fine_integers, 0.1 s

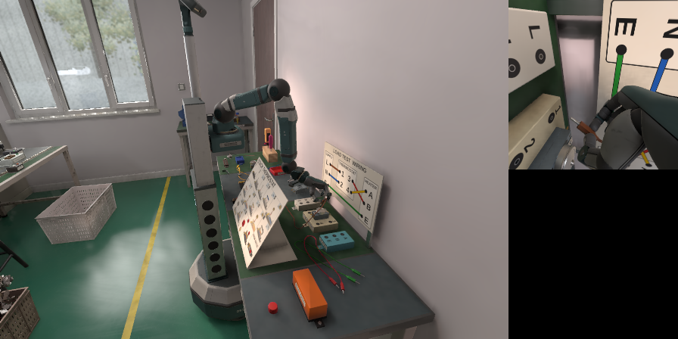R 405 -457 892, -4 -78 -62, 99 -10 6, 2, tips 18 33 106, 19 54 108, 6 45 63. Base. Camera -171 -1275 1491, 26 88 -40, 95 -30 -4
40482,-45651,89155,17909,15645,-8015,166,1787,3278,10627,1887,5357,10768,646,4529,6266,0,0,0

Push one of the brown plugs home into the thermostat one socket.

40614,-45893,88066,16912,15994,-8834,0,1723,3414,10513,1977,4792,10412,644,4488,6311,0,0,-1
